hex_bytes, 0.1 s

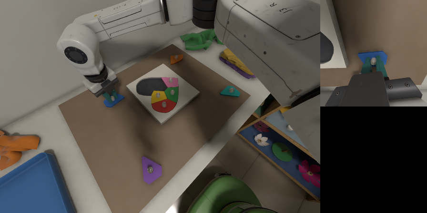R -198 405 278, 0 100 1, -64 0 -77, 16. Base. Head -40 60. Camera 438, 0 87 50, 100 0 0

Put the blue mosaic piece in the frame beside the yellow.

8037FB7B6800800800FFF800800800800800
